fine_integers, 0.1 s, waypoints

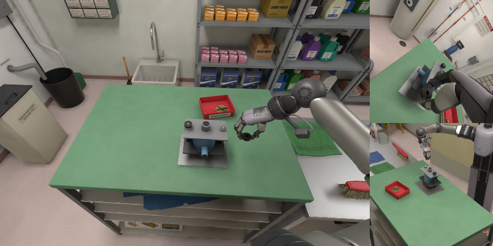R 372 -341 175, 0 0 -100, 58 82 1, 20, tips 13 21 104, 20 55 105, 6 53 105, -8 36 47. Base. Head -22 48. Camera 123 -33 620, 62 -25 -74, -38 -93 0
37217,-34051,17511,9491,29929,91,2024,1255,2123,10423,2030,5474,10544,575,5340,10527,-834,3585,4670,0,0,0,-3855,8369

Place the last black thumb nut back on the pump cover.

42219,-31910,20104,6648,30699,104,529,1333,3286,10114,1951,4949,10344,498,4766,10315,-830,3548,4747,-8,15,1,-3744,8369
